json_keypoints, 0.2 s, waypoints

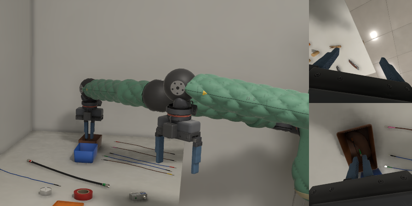R 457 -959 882, 0 0 -100, -57 82 0, 12. L 877 -135 1044, 0 0 -100, 0 100 0, 110. Base. Camera 1904 678 1456, -74 -65 -19, -66 75 4
{"right": {"points": [457.2, -959.7, 1001.8, 466.1, -972.6, 881.7, 447.8, -946.1, 881.8]}, "left": {"points": [877.5, -135.1, 1164.4, 877.2, -69.7, 1044.6, 877.2, -199.7, 1044.2]}, "base": [0.0, 0.0, 0.000]}

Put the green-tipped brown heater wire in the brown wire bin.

{"right": {"points": [456.3, -960.0, 1052.8, 470.2, -980.2, 932.7, 441.5, -938.9, 932.9]}, "left": {"points": [877.3, -135.0, 1164.6, 877.0, -69.7, 1044.8, 877.0, -199.7, 1044.5]}}
